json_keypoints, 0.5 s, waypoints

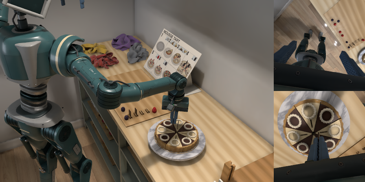R 136 -671 141, -1 0 -100, -29 96 0, 2. L 352 -18 520, 0 0 -100, 0 -100 0, 110. Base. Camera -751 -914 928, 74 36 -57, 43 -90 0
{"right": {"points": [137.2, -670.6, 260.6, 139.3, -681.1, 140.5, 133.0, -660.0, 140.6]}, "left": {"points": [351.6, -18.4, 639.8, 351.6, -83.5, 519.9, 351.6, 46.5, 519.8]}, "base": [0.0, 0.0, 0.000]}

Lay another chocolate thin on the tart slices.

{"right": {"points": [116.1, -695.1, 245.5, 117.7, -706.9, 125.6, 112.8, -684.1, 125.5]}, "left": {"points": [351.8, -18.3, 639.8, 351.8, -83.3, 519.8, 351.7, 46.7, 519.8]}}
